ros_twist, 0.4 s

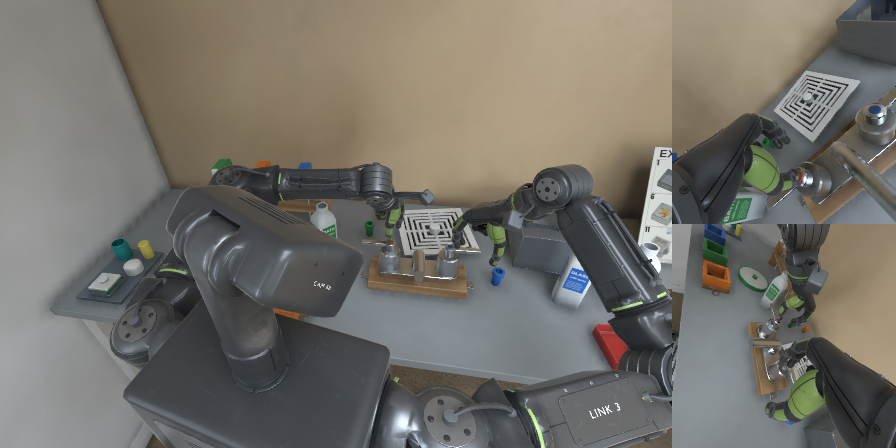R 451 -237 203, -1 -1 -100, 49 87 -1, 64, tips 15 7 124, 24 86 126, 6 86 126, -10 41 66, -22 39 60. L 539 -41 143, 0 -1 -100, -100 0 0, 40, tips 16 -20 124, 23 -75 126, 6 -75 125, -10 -40 66, -22 -39 59. Base. Camera -156 -188 716, 72 32 -61, 36 -93 -5

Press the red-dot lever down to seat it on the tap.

right_twist: {linear: {x: 0.000, y: 0.000, z: 0.000}, angular: {x: 0.00, y: 0.00, z: 0.00}}
right_gripper: {position: 0.064}
right_thumb: {thumb_x: 0.000, thumb_y: 0.000, thumb_z: 0.000}
right_index: {index_x: 0.000, index_y: 0.000, index_z: 0.000}
right_middle: {middle_x: 0.000, middle_y: 0.000, middle_z: 0.000}
right_ring: {ring_x: 0.000, ring_y: 0.000, ring_z: 0.000}
right_little: {little_x: 0.000, little_y: 0.000, little_z: 0.000}
left_twist: {linear: {x: 0.002, y: 0.000, z: 0.011}, angular: {x: 0.00, y: 0.00, z: 0.00}}
left_gripper: {position: 0.042}
left_thumb: {thumb_x: -0.003, thumb_y: 0.003, thumb_z: 0.000}
left_index: {index_x: 0.000, index_y: 0.000, index_z: 0.000}
left_middle: {middle_x: 0.000, middle_y: 0.000, middle_z: 0.000}
left_ring: {ring_x: 0.000, ring_y: 0.000, ring_z: 0.000}
left_little: {little_x: 0.000, little_y: 0.000, little_z: 0.000}
cmd_vel: {linear: {x: 0.000, y: 0.000}, angular: {z: 0.000}}
